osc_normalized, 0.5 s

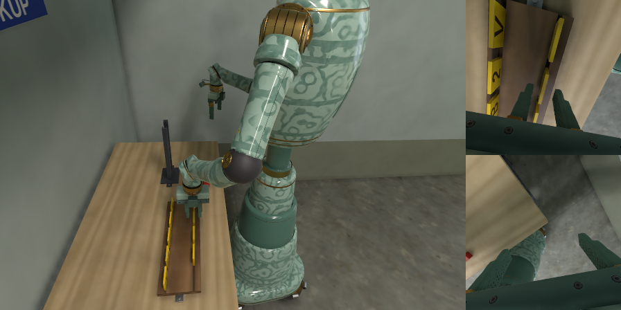R 373 -293 946, 0 0 -100, 0 -100 0, 110. L 251 291 822, 0 1 -100, -92 -39 0, 33. Base. Camera -42 914 1574, 20 -79 -58, -96 -28 5

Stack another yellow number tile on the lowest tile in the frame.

[0.000, 0.000, 0.000, 0.000, 0.000, 0.000, -1.00, 0.000, 0.006, -0.084, 0.000, 0.000, 0.000, 0.41, 0.000, 0.000, 0.000]
